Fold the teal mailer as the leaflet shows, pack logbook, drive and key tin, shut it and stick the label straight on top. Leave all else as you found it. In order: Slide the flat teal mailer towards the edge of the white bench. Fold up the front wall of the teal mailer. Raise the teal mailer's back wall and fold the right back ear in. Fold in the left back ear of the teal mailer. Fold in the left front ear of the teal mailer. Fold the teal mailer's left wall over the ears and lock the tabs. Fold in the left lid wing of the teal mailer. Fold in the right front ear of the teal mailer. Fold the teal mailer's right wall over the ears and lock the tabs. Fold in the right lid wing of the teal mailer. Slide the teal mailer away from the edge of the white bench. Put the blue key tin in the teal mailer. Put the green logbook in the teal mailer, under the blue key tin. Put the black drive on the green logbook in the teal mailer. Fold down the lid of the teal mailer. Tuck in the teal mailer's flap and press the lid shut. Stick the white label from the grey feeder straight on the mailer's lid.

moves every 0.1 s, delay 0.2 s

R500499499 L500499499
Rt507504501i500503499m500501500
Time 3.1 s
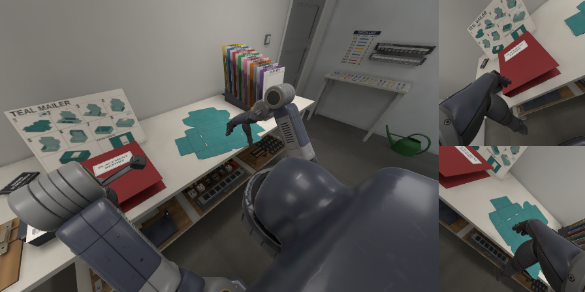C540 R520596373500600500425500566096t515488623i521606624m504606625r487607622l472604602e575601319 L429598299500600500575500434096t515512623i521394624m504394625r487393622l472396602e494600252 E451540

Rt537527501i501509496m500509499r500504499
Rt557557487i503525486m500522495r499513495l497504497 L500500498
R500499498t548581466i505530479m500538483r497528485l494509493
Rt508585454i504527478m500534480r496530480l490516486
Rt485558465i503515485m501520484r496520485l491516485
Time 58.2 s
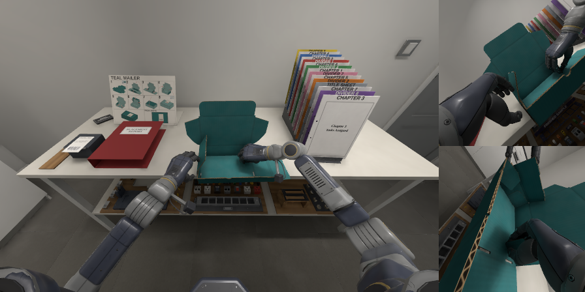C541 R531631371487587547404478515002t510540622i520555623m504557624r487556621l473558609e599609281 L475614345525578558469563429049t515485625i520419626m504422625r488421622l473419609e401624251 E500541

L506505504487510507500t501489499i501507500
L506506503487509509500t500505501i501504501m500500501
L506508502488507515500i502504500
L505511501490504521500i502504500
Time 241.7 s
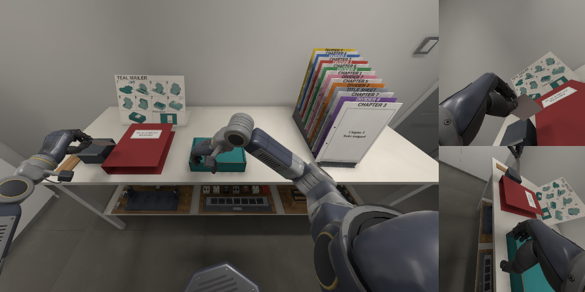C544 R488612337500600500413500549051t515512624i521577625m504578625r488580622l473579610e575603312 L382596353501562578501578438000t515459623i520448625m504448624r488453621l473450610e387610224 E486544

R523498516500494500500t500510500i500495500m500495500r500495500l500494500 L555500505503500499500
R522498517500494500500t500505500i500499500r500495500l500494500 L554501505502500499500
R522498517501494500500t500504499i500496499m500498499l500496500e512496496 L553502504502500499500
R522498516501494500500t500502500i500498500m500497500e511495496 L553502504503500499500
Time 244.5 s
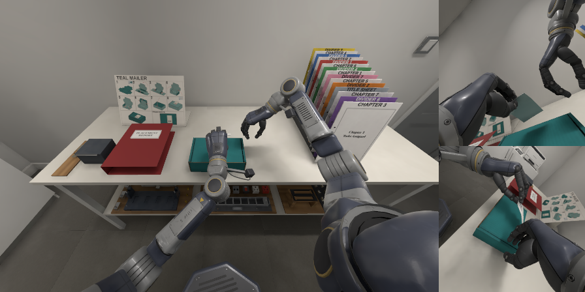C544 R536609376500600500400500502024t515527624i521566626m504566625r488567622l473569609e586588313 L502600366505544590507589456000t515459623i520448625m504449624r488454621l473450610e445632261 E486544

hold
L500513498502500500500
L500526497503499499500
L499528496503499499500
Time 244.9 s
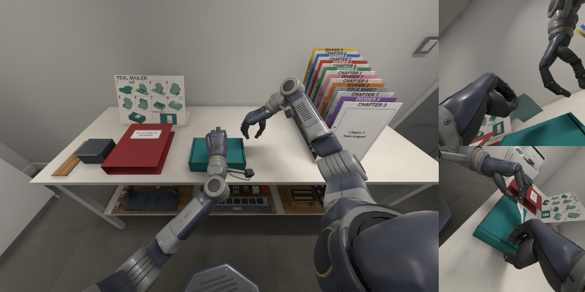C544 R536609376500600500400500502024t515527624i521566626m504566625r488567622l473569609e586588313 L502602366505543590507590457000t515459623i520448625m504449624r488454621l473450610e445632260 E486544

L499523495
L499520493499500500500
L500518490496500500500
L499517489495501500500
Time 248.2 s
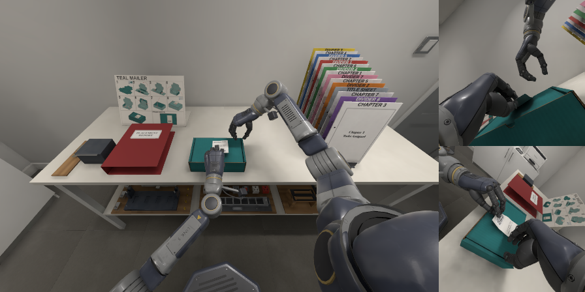C544 R519613379500600500400500501024t515527624i521566626m504566625r488567622l473569609e577589318 L501620360508546588502588453000t516460624i522449625m504449624r489454620l473451610e442636248 E486544

R466512504e479499508
R476514503
R487517501
R496518498 L499500499499500500500i498508497r499500500
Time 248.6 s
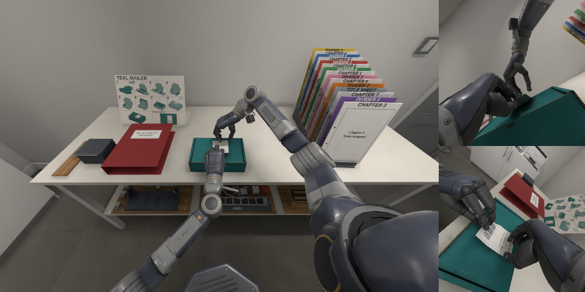C544 R504619381500600500400500501024t515527624i521566626m504566625r488567622l473569609e568589322 L501620360508546588503588453000t516460624i522449625m504449624r489454620l473451610e442636248 E486544

R500512494 L499501500497500500500
R500505490 L500501502494500500500
R500506487 L499502503493500500500
R500506488 L499502503494501500500
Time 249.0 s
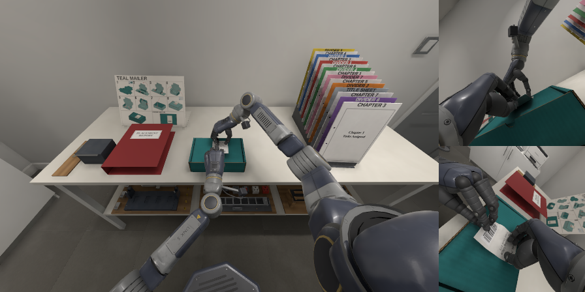C544 R502624380500600501400500502023t513527624i521566625m504566625r488567622l473569609e568592321 L501621361508551586502586449000t515460624i521449625m504449624r488453621l473451610e443636249 E486544

R501507491499499499500t502500501 L499502503496501500500r501503498
Ri500502500
Rt502500501 L498500501
Ri500502500 L498500501500499500500
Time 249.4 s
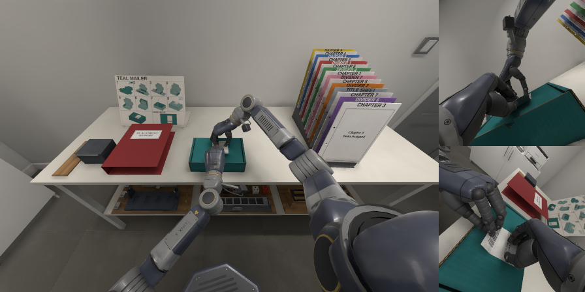C544 R502624378499600501400499501023t513528624i521565625m504566625r488567622l473569609e570594320 L501622362509556583501583444000t515461624i521450625m504450624r487451621l473451610e443636250 E486544

Rt504499500
Rt504498500i501500500
Ri500499500 Lt500490497i500504498m500502499r501504498
Rt504498501 L498498501t500497499i500501499m500501499r500501499
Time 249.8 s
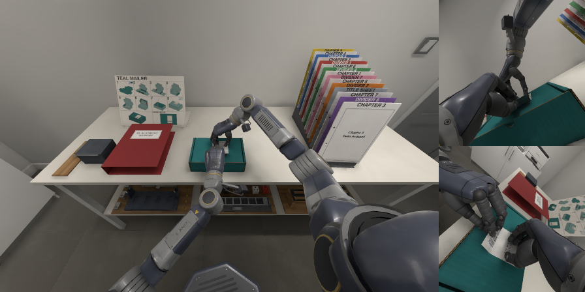C544 R502624377500600501400500501023t514528624i521567625m504566625r488567622l473569609e570594320 L501621362508556583501583444000t515461624i521450625m504450624r487450621l473451610e443636251 E486544

R501507498t504498501 L498497502t500501500i500499500m500499500r500499500l500499500
R501508499 L498496503t500502500i500498500m500498500r500498500l500497500
L498496503t500503500i500497500m500496500r500497500l500496500
Rm500501501 L499496502t499504500i500495500m500495500r500496500l500495500
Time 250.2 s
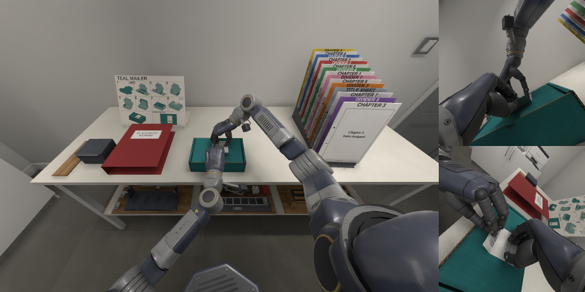C544 R502624378500600501400500501024t515528624i521566625m504566625r488567622l473569609e569594320 L501621363508556583501583444000t516462624i521449625m504449624r487449621l473450610e443635252 E486544

R501509500i500500501 L499497501t498511500i500487501m500489501r500490500l500484500
L499499498t498512499m500490501
Rm500502501 L499501494t498511499m500493501r500491500l500491500
R501509500 L499500491m500497501r500494500l500497500
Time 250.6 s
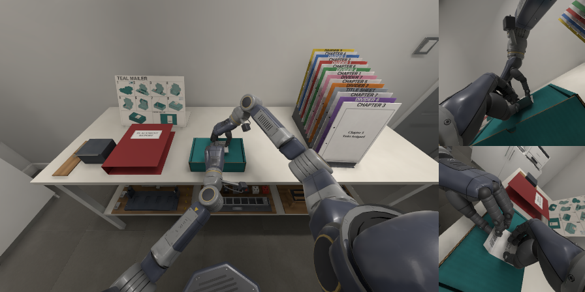C544 R502624378500600501400500501024t516527624i521565626m504565625r488567622l473569609e569594320 L501620363508556583501583444020t516473624i521437626m504438624r487440621l473435610e443635252 E486544

Rt501499501i500501500 L499497487t497502500
R501509500t499499501 L500496483t497500500
Ri500501500m499502501 L501496481t498498500
R502510502t493497501i500501500 L501495481
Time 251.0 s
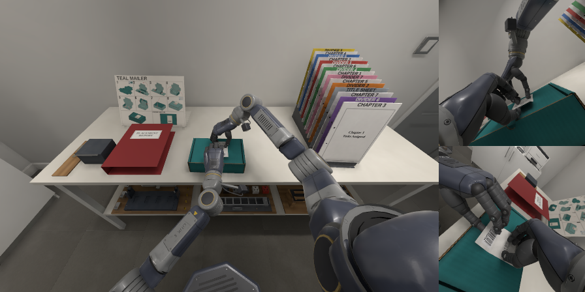C544 R502624377500600500400500501023t522528625i521566626m504566625r488567622l473569609e569594320 L500620359508556583502583444028t515478625i521435626m504435625r487434621l473432610e443636248 E486544

Rt492497501m499502501 L501495482t498497499
Rt490496500 L500498489t500496500
Rt490496500 Lt501496500
Rt490495500i500499500
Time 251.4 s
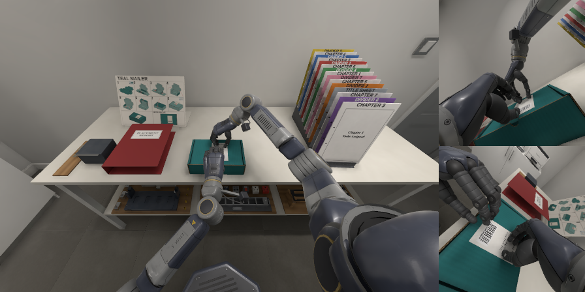C544 R502624379500600501400500501023t519529625i521567626m503566625r488567622l473569609e569594321 L500618353508555583501583444025t513475624i521435626m504435625r487434621l473432610e443637245 E486544

Rt491496500 Lt501498500
hold
Rt492496500m500503501
L501501501
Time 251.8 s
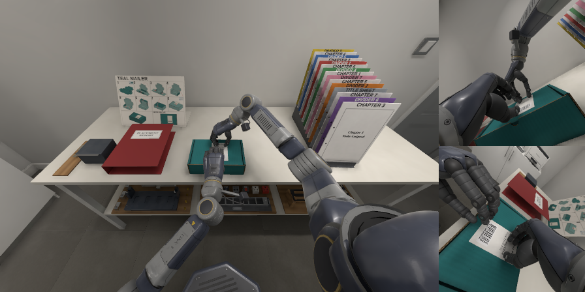C544 R502624378500600500400500501024t515527624i521567626m504566625r488567622l473569609e569594321 L500619353508556583501583444022t514472624i521435626m504435625r487434621l473432610e443637245 E486544

Rt495497500 L502501501
Ri499499499
Rt497498500
Rt498498501m501503501
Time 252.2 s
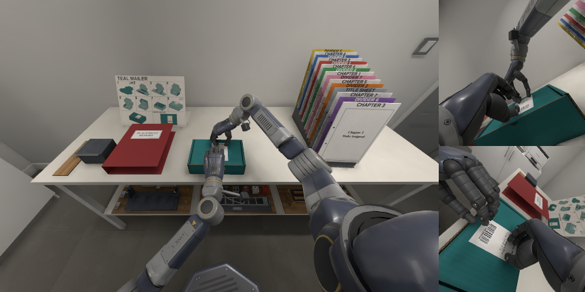C544 R502624378500600500400500501026t511526624i521567625m504566625r488567622l473569609e569594321 L501619354508556583501583444021t515472624i521435626m504435625r487434621l473432610e443637245 E486544

Rt502501500m500500501
R501508498t504507499i500497500m500498500 L500499496t500507500i500492500m500492500r500493500l499493500
R499505494t504512497i500495499m500496499 L499496487t500516500i500484500m500486500r500488501l500486500
R498504488499501500500t504513497 L499493482t500523500i500478500m500481500r500482501l500481500
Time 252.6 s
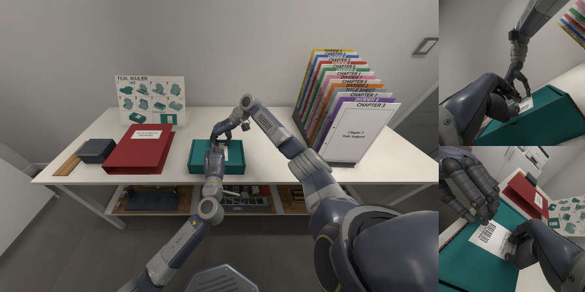C544 R502624378500600501400500501025t512526624i520565625m504567625r488567622l473569609e569593320 L501619353508556583501583444025t515473624i521433626m504433625r487432621l473431610e443637244 E486544

R499503483t503508499 L499492484t500526500i500475499m500477500r500478500l500480497
R500501481t501500501i500501501m500501501 L500493486t501522500i500478499m500477501r500477500l500482494
R500501482t500489503i501507502m500505502e509506493 L500494488t501517498i500486499m500480499r500482499l500488495
R500501482i501508502m499506502 L500494489
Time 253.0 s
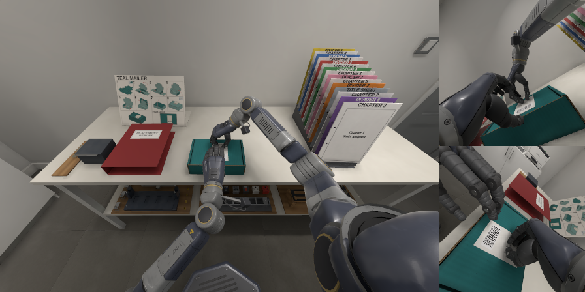C544 R501624372500600500400500502009t516538622i520560624m504562624r488567622l473569609e572597317 L501616346508556583501583444085t515503625i521402626m504405626r487406622l473406607e443638239 E486544

R500501482t500490502i501508502 L500494490t500504499i500497499m500495499r500494499l499494497
R500502482t500493501m500503501 L500495489
R500502482t501495501m500502501 L500495489
R501502482 L499494489i500499500
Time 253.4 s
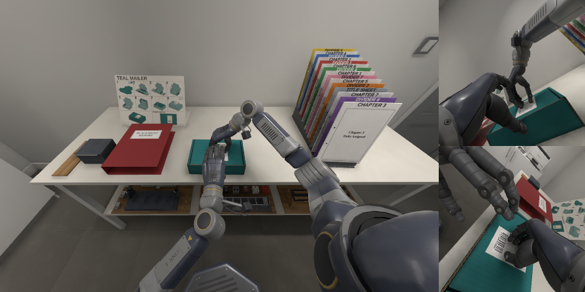C544 R501624365500600501400500502026t514527624i521568626m504568625r488567622l473569609e575599314 L501613341508556583501583444096t515512623i521395624m504394625r487394621l472396603e442638236 E486544

R500502482 L499494489
R500495485t501491500i500509500m500509501r500508500l500508500 L492494492498502501500
R500480491t501481499i500519499m501514500r500511500l500514500 L475491497493505502500
R502468497t500478499i500522499m501521499r500517500l500519500e503483509 L462489500490507504500
